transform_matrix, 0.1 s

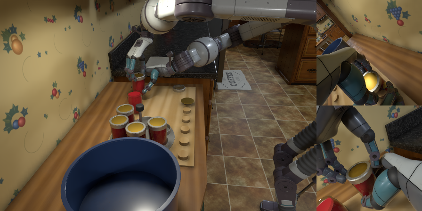R 817 186 66, 34 72 -60, 90 -43 -1, 58, tips 21 19 153, 29 98 155, 5 98 154. L 820 191 141, -2 1 -100, -8 -100 -1, 69, tips 22 -13 153, 34 -103 155, 9 -102 155. Base. Camera 312 1083 551, 36 -79 -50, -92 -40 -4
right matrix: 0.267 0.902 0.341 0.817 0.536 -0.433 0.725 0.186 0.801 -0.010 -0.599 0.066; gripper: 0.058; thumb: 0.021 0.019 0.153; index: 0.029 0.098 0.155; middle: 0.005 0.098 0.154
left matrix: 0.996 -0.083 -0.017 0.820 -0.083 -0.996 0.010 0.191 -0.018 -0.009 -1.000 0.141; gripper: 0.069; thumb: 0.022 -0.013 0.153; index: 0.034 -0.103 0.155; middle: 0.009 -0.102 0.155
base: 0.000 0.000 0.000

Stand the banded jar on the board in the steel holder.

right matrix: 0.265 0.902 0.341 0.817 0.536 -0.432 0.725 0.186 0.801 -0.010 -0.598 0.067; gripper: 0.044; thumb: 0.025 0.051 0.147; index: 0.030 0.078 0.152; middle: 0.006 0.085 0.152
left matrix: 0.989 -0.150 -0.016 0.820 -0.150 -0.989 0.011 0.191 -0.017 -0.008 -1.000 0.142; gripper: 0.047; thumb: 0.022 -0.024 0.153; index: 0.034 -0.095 0.155; middle: 0.009 -0.095 0.155
